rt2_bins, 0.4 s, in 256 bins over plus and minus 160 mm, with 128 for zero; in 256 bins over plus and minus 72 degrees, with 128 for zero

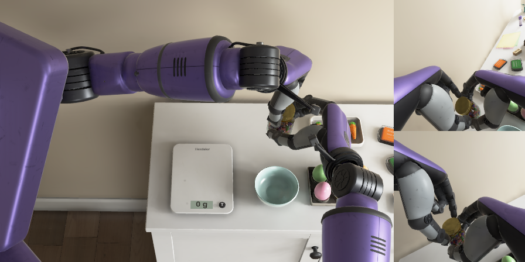R 866 -8 140, -14 80 -58, 98 17 0, 59, tips 27 39 218, 42 124 220, 10 125 219, -18 75 98, -39 73 89. L 863 -1 206, -1 0 -100, -96 -29 1, 41, tips 26 -35 218, 27 -129 219, 11 -76 128, -17 -70 113, -38 -69 100. Camera 105 -477 1405, 38 40 -83, 72 -70 -1

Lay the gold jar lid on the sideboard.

0 128 128 128 128 128 128 188 128 128 128 128 128 128 128 128 128 128 128 128 128 128 128 128 128 131 127 128 70 192 128 128 128 128 128 128 128 128 129 128 128 129 129 129 130
